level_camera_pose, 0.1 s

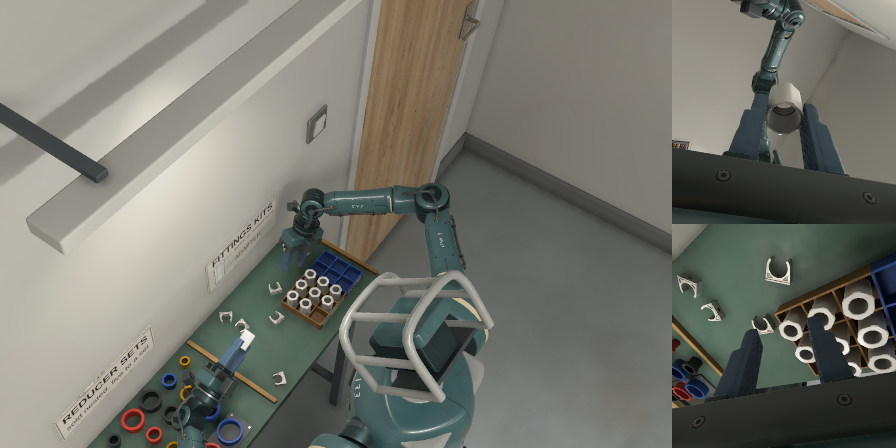R 9 1638 1143, -22 94 -25, 75 33 57, 41. L -103 1565 850, 53 -34 78, -36 -92 -16, 29. Base. Camera 1764, 6 78 62, 100 -8 0
R502910536478594475575533557041 L474891462553466578464408484029 B500500500

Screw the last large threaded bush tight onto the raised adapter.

R506915548487598484572520566042 L474891462553466578464408484025
